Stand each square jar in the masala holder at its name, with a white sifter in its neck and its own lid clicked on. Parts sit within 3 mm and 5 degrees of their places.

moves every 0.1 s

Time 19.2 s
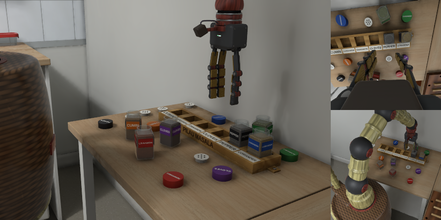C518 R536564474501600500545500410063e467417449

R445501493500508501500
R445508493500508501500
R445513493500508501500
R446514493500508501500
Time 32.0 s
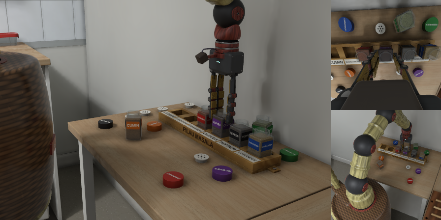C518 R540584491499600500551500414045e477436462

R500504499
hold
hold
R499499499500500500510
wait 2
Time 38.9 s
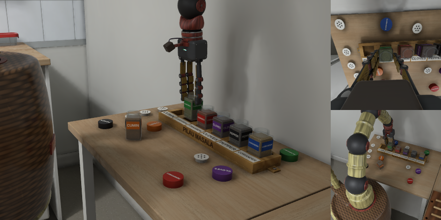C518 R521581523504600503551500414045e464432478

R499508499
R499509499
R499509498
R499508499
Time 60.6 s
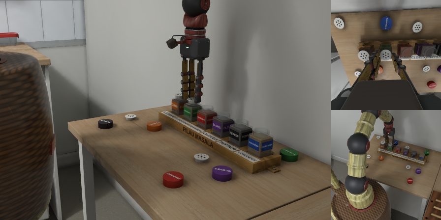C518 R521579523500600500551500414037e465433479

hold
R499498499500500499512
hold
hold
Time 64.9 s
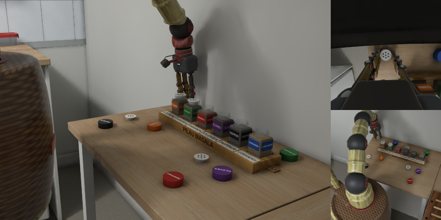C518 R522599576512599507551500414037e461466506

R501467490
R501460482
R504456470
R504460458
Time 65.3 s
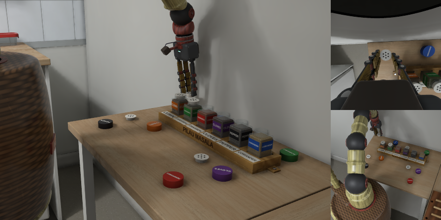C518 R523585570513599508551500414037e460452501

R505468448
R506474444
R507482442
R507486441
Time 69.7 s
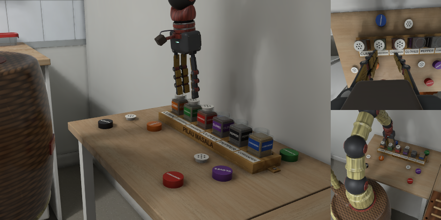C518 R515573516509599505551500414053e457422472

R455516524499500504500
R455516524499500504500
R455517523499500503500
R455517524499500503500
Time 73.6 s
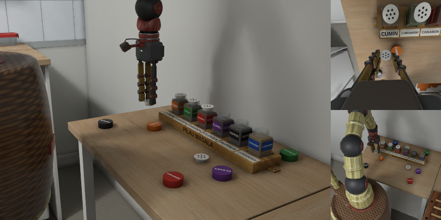C518 R489582527499600500551501414037e449425483

R543485469500500499500
R543485468
R543484468
R543485468
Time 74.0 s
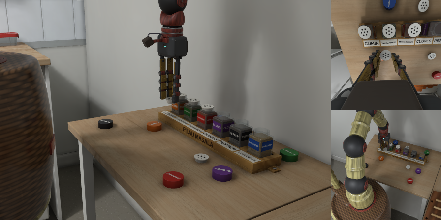C518 R506576515499600501551501414037e457423474

R543486468499500499500
R543485469
R543485469
R543486468
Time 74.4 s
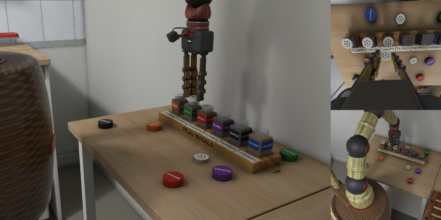C518 R524571503499600501551501414037e464423466

R542489469
R537498473
R528508479
R516515487
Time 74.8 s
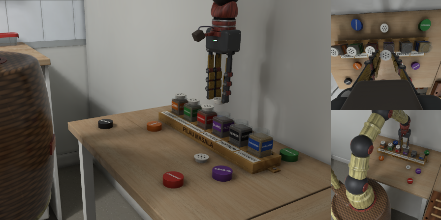C518 R539570492499600501551501414037e472427460

R507514494
R500508498
hold
hold
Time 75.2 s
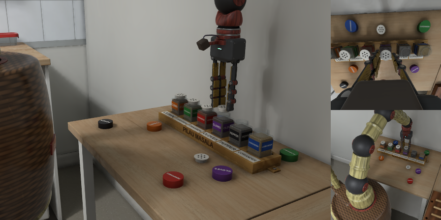C518 R541575491500600500551500414037e474430460

hold
hold
R500501500
R500503500
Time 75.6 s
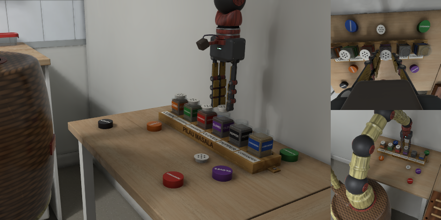C518 R541575491500600500551500414037e474430460

R499504500
R499504499
R499504499
R499504498
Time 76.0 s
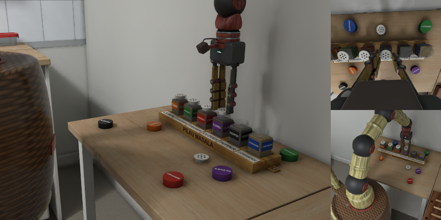C518 R541577491500600500551500414037e475431461

R499503499
R499502499
hold
hold
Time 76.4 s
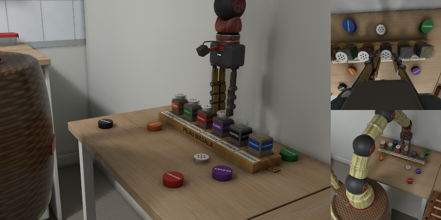C518 R541579491500600500551500414037e476432461

hold
R499498499500500500512
hold
hold
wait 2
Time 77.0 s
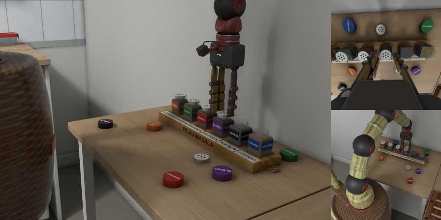C518 R541579491500600500551500414049e476432461

hold
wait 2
R502488501
R506480505500500500504
R518482516
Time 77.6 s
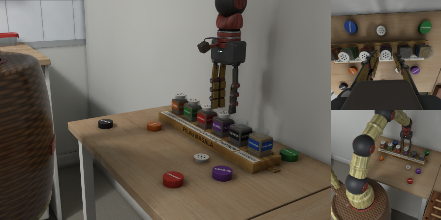C518 R542575492500600500551500414049e475431461

R527497525
R532517530
R529532527
R518539517
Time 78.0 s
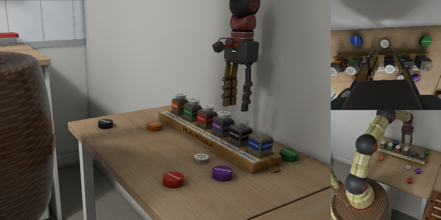C518 R554580503499600499551500414053e482443467

R509536508
R501528502
R499519500
R499509499
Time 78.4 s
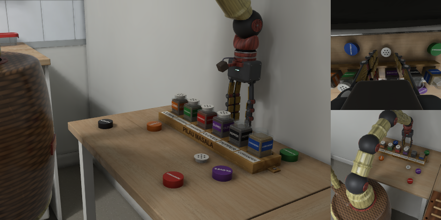C518 R556593506499600500551500414053e485454470

hold
hold
hold
R500506499
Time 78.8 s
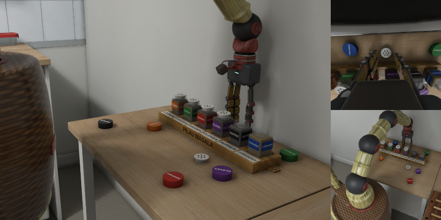C518 R556594506500600500551500414053e486455470

R500513499
R500514498
R500508499500500499481
R499502499
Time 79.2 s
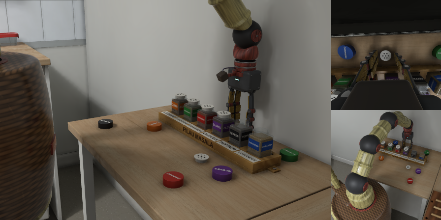C518 R557599506500600500551500414053e487459470

hold
hold
hold
hold
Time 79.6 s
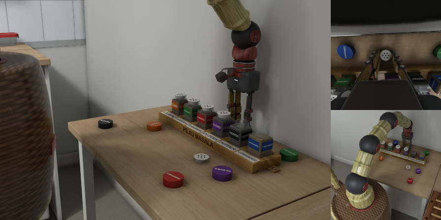C518 R557599506500600500551500414037e487459471

hold
hold
R499499498
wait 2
R499499499
hold
R499495499
R499488499
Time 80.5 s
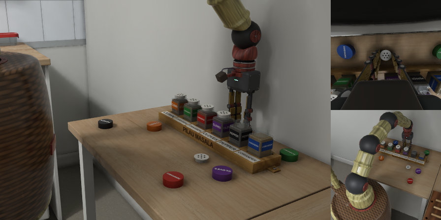C518 R557599506500600500551500414037e487459470

R499476498
R499465497
R498455494
R497451489
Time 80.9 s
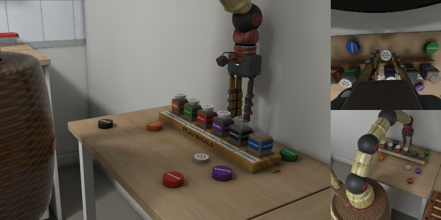C518 R556585504501600500551500414037e484449469

R496452481
R494458470
R491470460
R490484453
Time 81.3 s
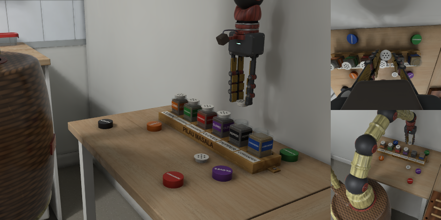C518 R554571492501600500551500414037e479435461

R489497452
R490504457
R493506467
R495507479
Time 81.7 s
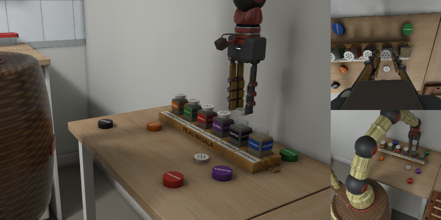C518 R550573477501600500551500414037e478430453

R497506489
R498503495
hold
hold
R499500499
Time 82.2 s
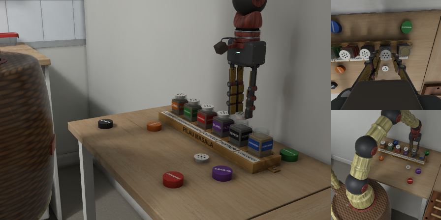C518 R550575475500600500551500414037e479431451

R499502499
R499504499
R499504499
R499504499
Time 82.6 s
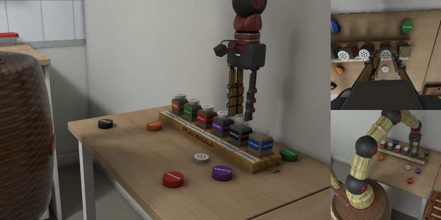C518 R550577475500600500551500414037e479432452

R499504499
R499503499
R499503499
hold
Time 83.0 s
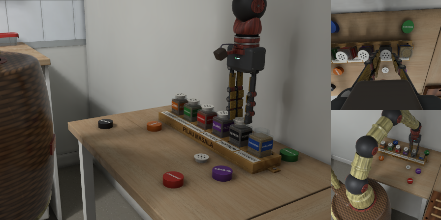C518 R550579475500600500551500414037e480433452

hold
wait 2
R498498499500500500512
hold
R499498499
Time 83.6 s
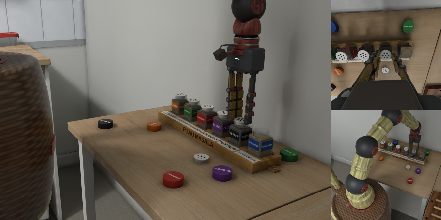C518 R550579475500600500551500414037e480434452

hold
hold
hold
hold
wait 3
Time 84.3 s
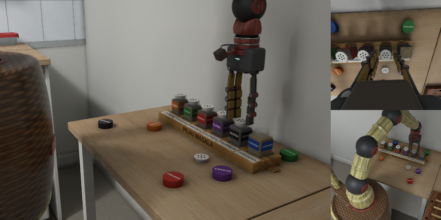C518 R550579475500600500551500414049e480434452

R497489498
R493482496
R483484491
R471497485500500500504
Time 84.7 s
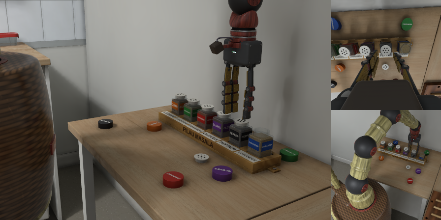C518 R546574473500600500551500414049e477429451

R464512482
R464521482
R465528482500500501500
R466529483
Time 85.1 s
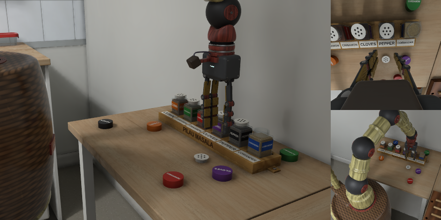C518 R532584466500600500551500414053e474428449

R470527485
R475523488
R482517491
R488512494
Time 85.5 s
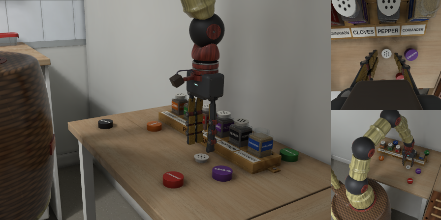C518 R523593462500600500551500414053e475431448

R495505496
R498501498
hold
hold
R500506498
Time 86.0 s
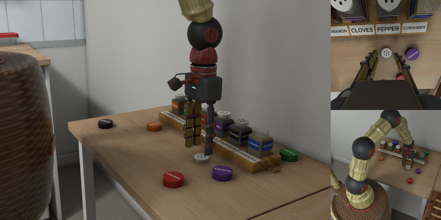C518 R522594462500600500551500414053e475432448

R500513497
R500514497
R500508498501500500481
R499503499
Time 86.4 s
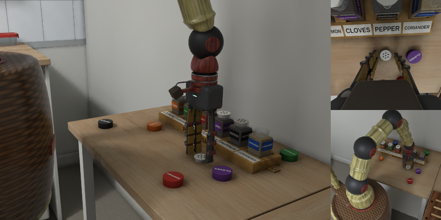C518 R523599461500600500551500414053e478436448

hold
R499499499
hold
hold
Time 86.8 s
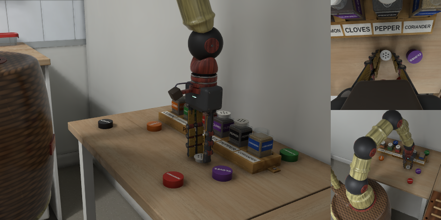C518 R522600461500600500551501414037e478436448

hold
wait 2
R499491499
R501483499
R505471499
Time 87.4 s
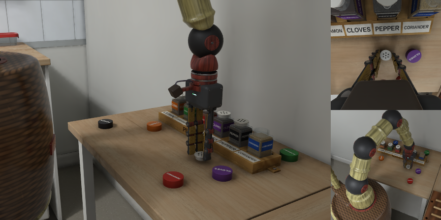C518 R523597461500600500551500414037e477434447

R510463498
R520458498
R529459497
R537465497
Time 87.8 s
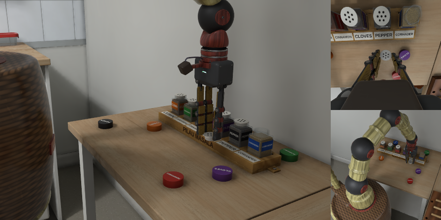C518 R530582461500600501551501414037e473426445

R544471497
R547477496
R547481496
R543488496
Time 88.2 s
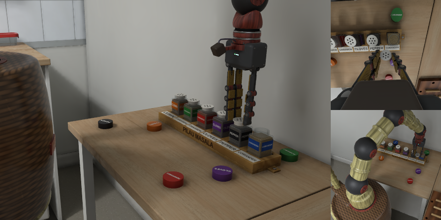C518 R548573460499600501551501414037e478427443

R536496497
R523504498
R511508498
R502507498
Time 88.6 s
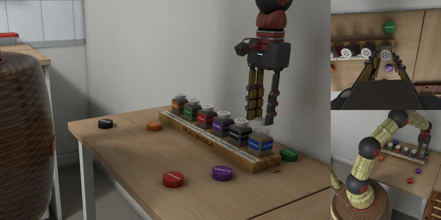C518 R559574459499600501551501414037e483433442

hold
hold
R499498499500500499500
hold
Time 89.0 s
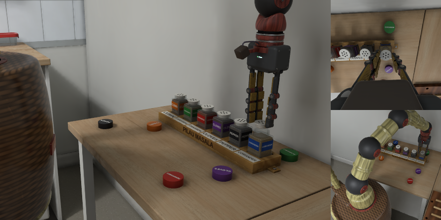C518 R559575459500600500551501414037e484433442

hold
R500500500
R500503501
R500504500
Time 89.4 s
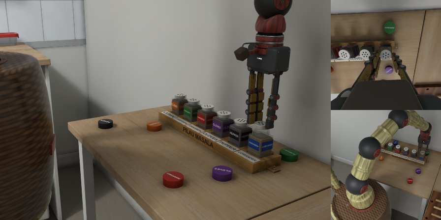C518 R559576459500600500551500414037e484434443

R499504499
R499503499
R498504499
R499503499
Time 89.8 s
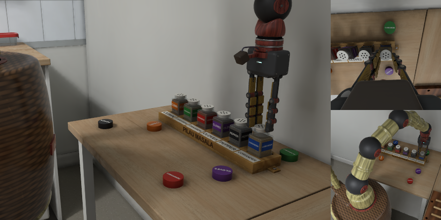C518 R559578459500600500551500414037e485435443

R499503499
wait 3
R499498499500500500512
hold
hold
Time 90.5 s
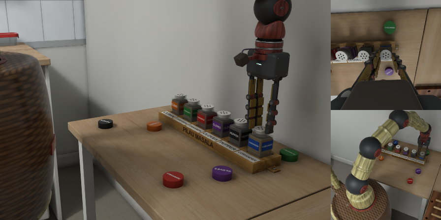C518 R559579459500600500551500414037e485436443

hold
hold
hold
hold
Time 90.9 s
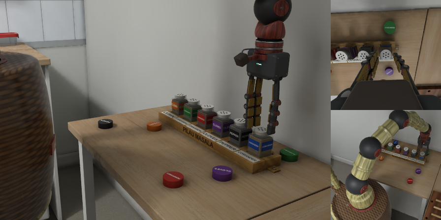C518 R559579459500600500551500414049e485436443

hold
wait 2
R501489499
R505481501
R517477504
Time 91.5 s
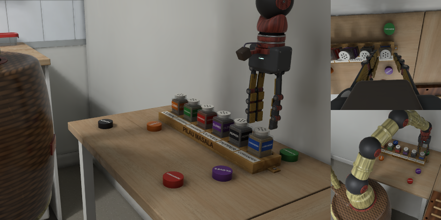C518 R561574460500600500551500414049e484435443

R527484508500500500513
R537496511
R539509512
R533525509
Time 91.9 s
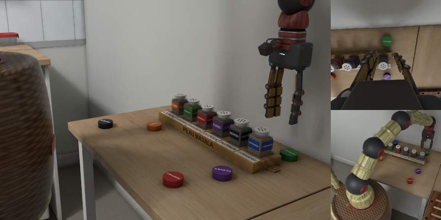C518 R576575464499600500551500414057e490443445

R523534506
R512537503
R505532501
R501523499
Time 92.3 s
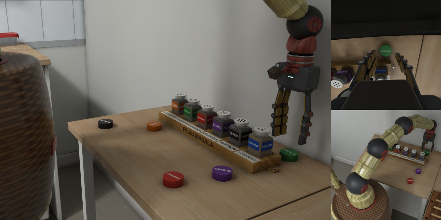C518 R581589466499600500551500414062e497457447

R500516499
R499507499
R499502499
hold
hold
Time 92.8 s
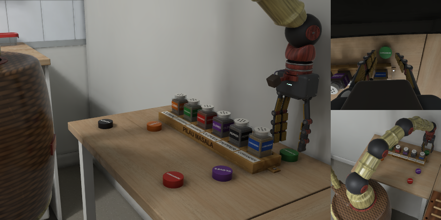C518 R581593466500600500551500414062e497461447

hold
R499506500
R500513501
R499516501
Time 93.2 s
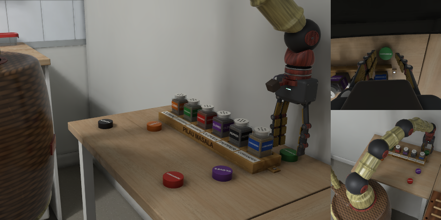C518 R581596466500600500551500414062e498463447

R500511500500500500481
R498506499
R498502498
hold
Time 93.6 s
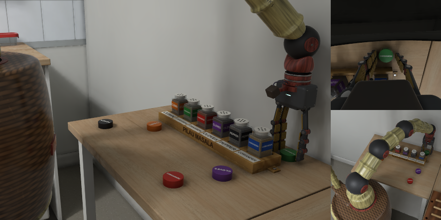C518 R581599466500600500551500414058e499466448

hold
hold
hold
hold
hold
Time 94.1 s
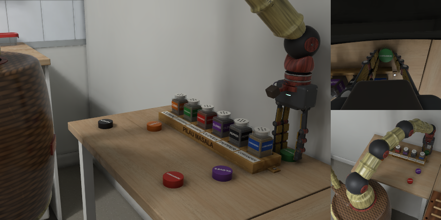C518 R581599466500600500551500414047e499466447

R499490500
R498480501
R494466504
R488458508
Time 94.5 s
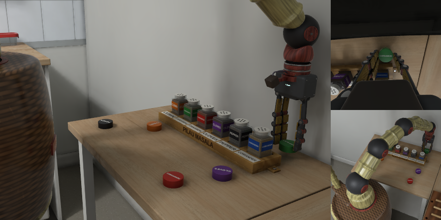C518 R580591467500600500551500414047e497461448

R480454517
R472457525
R464465533
R461473537
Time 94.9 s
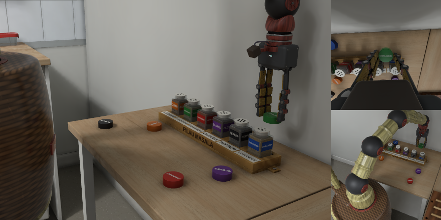C518 R569575478501600500551500414047e489444452

R457482540
R456487540
R455492541
R455495541
